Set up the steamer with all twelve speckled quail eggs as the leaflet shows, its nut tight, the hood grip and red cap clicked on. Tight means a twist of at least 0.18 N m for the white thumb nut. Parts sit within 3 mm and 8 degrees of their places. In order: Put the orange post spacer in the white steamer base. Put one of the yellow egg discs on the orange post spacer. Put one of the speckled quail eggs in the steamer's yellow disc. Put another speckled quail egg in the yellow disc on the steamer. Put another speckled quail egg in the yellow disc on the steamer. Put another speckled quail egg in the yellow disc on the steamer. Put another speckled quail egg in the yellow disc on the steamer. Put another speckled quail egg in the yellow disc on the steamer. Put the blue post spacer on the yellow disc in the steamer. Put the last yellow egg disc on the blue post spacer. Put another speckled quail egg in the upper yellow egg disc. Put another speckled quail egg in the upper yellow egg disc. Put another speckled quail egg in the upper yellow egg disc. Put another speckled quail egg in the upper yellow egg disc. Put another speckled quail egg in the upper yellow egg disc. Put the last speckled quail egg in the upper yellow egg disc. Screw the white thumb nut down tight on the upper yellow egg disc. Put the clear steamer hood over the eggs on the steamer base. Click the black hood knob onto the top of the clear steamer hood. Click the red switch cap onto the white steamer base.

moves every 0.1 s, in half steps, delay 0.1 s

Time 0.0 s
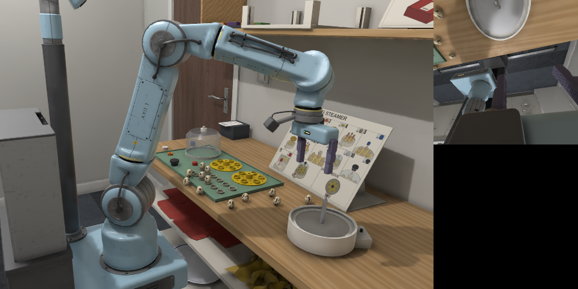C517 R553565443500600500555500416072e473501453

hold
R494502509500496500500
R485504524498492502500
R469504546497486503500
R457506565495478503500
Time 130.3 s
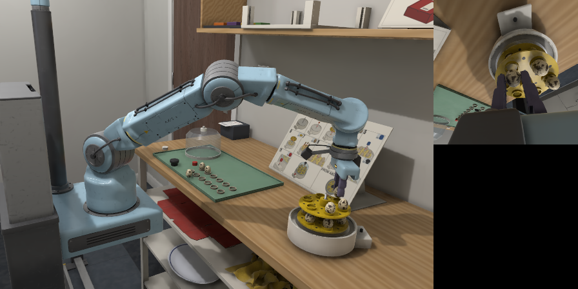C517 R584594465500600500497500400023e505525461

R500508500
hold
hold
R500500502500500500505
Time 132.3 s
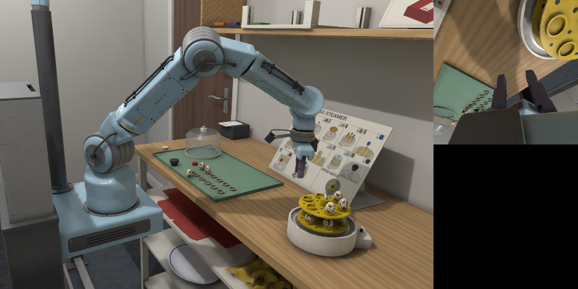C517 R561590491500600500495500400031e492506469

R429522579500502502500e479476527
R430520576e482478532
R429520579500502500500e483480536
R429522579500502500500
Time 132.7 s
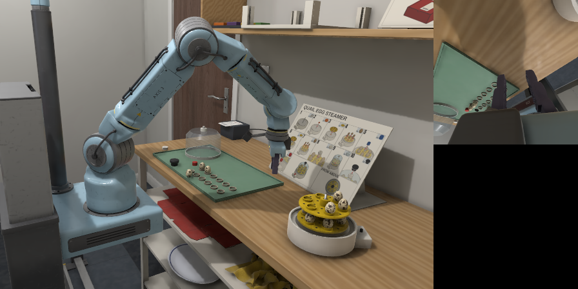C517 R544596511500600500493500400031e486499477

R430522576
R430522576500502500500
R430520576
R429520579500502502500
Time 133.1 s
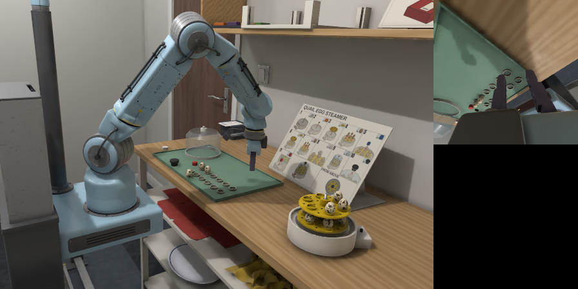C517 R531600526501600500492500400031e484496485

R430522576e497498546
R430522576500502500500e498500547
R429522579
R431522578500502500500
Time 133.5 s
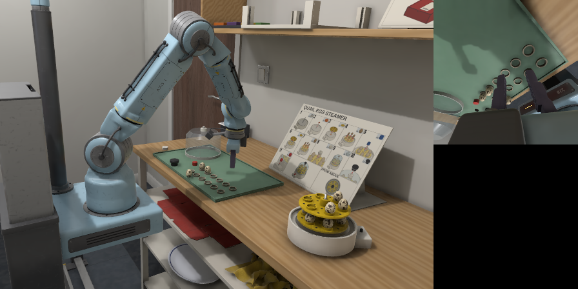C517 R516605543500600500490500400031e482495496

R430522576
R434520573
R437518569
R452516551500502500500
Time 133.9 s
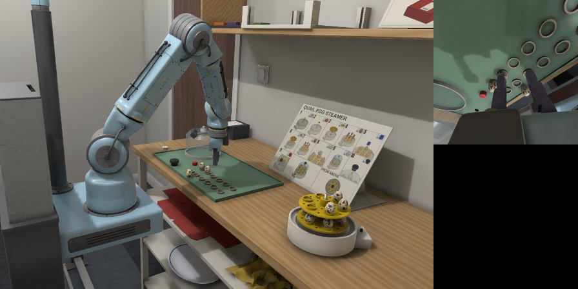C517 R501609559500600500489500401031e481496509

R468510533e502508526
R485504517e504506509
Re502502502
hold
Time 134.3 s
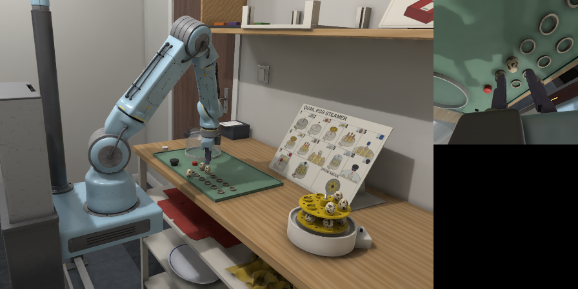C517 R496611566500600500488500401031e480497516

hold
R500512500
R498524500
R500532500
R500534500
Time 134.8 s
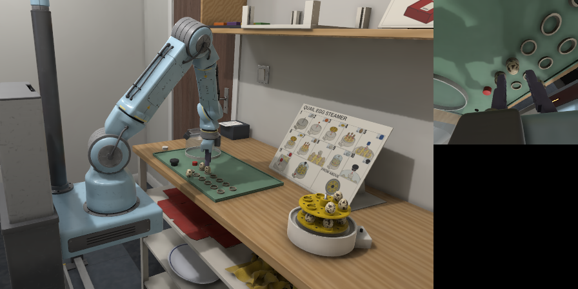C517 R496615566500600500489500401031e482500519

R500530500
R500520500500500500490
R500508498
R499502496
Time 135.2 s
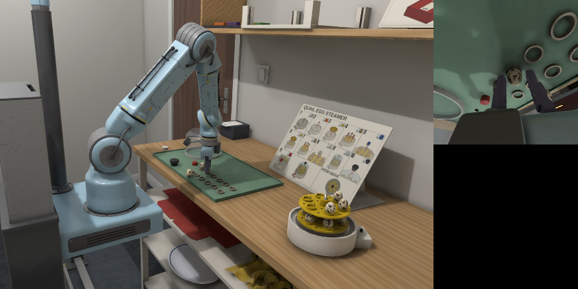C517 R496620566500600500489500401027e484502521

hold
hold
hold
R500484500
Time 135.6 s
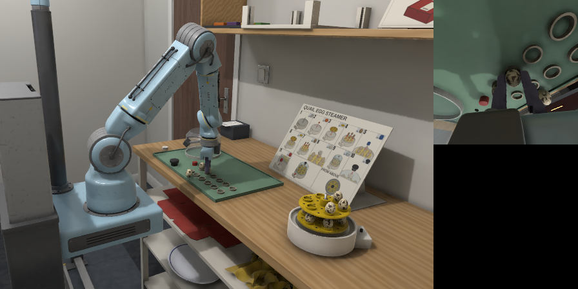C517 R496620565500600500489500401023e484502521

R503466495
R515456474
R532458450
R544468429500498502500
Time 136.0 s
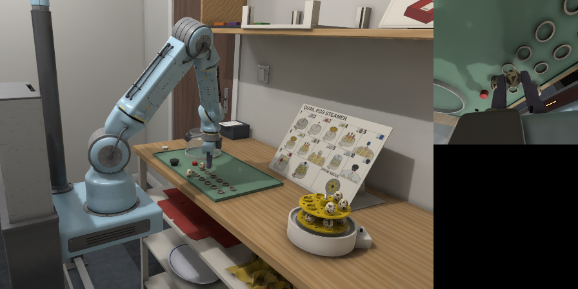C517 R498613562500600500489500401023e481498516

R550476420
R554480417500498500500e501490428
R555478415e499492429
R555480413500498500500
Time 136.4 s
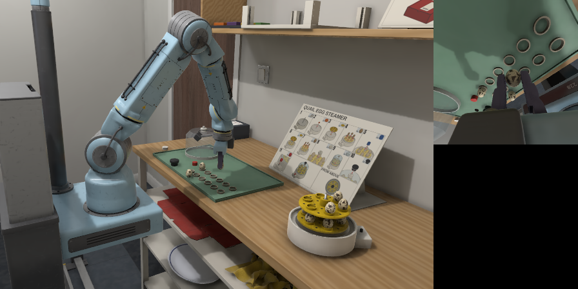C517 R509607544500600500490500400023e481495501

R554480417
R555480415500498500500
R553480415
R554480417500498498500
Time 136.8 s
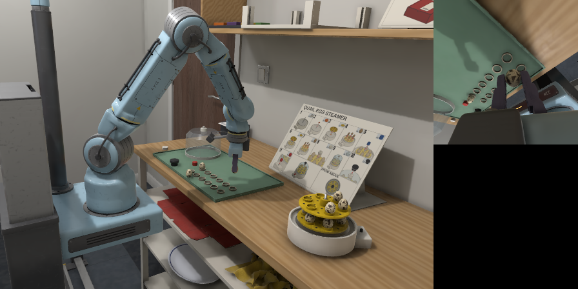C517 R520603525500600500492500400023e479493488

R553478415e497504446
R553478415500498500500
R555480413
R555480415500498500500
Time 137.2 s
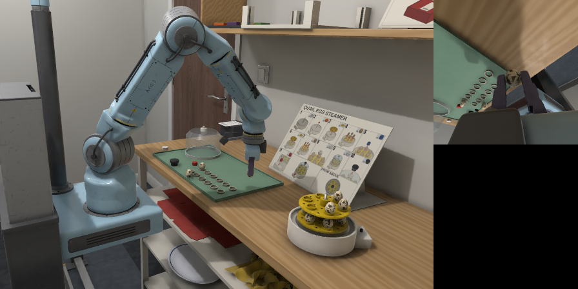C517 R532598506500600500493500400023e478494476

R554480417
R555480415
R554480417500498500500e509518457
R553480415e511520457
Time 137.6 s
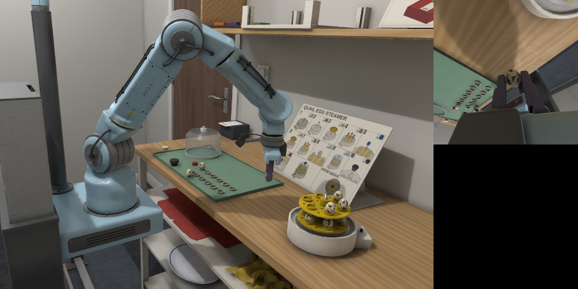C517 R543594488500600500494500400023e479496468

R553480415500498498500e512522463
R553480415e515524464
R553480415500498500500e519528465
R552480417e520530471
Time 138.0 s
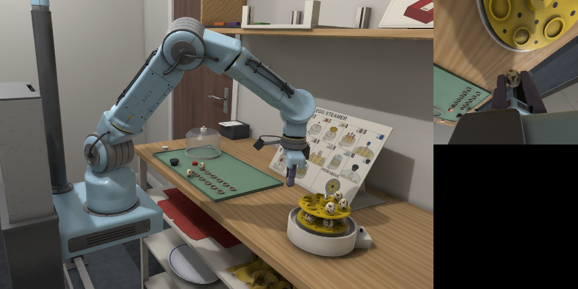C517 R554589469500600500496500400023e482501459

R546484427e521530475
R535488445e517524482
R525492462e512516487
R511496483e505508495
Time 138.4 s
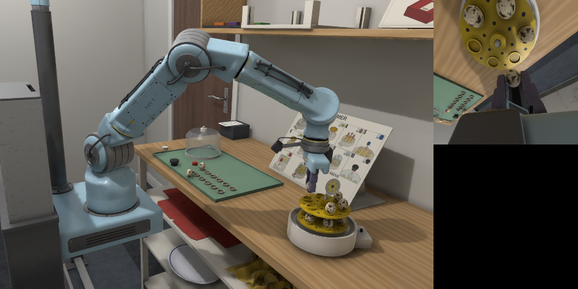C517 R563586455500600500496500400023e486507453

R503498495
R500500500500498500500
hold
hold
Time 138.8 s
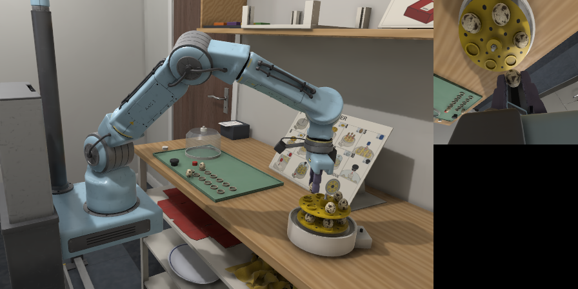C517 R564586454500600500497500400023e487509452

R500516500
R500532500
R500542500
R500540500
